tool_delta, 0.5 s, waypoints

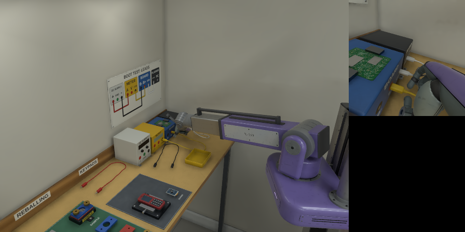R 14 817 1520, -38 89 23, 52 0 86, 0, tips 13 33 103, 19 63 103, 7 33 70, -8 29 65, -17 31 57. Base. Camera 845, 0 41 91, 100 0 0

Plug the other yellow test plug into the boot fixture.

R498500500500500500500t505504501i500497501m499504517r499503513l499501514 B500500500
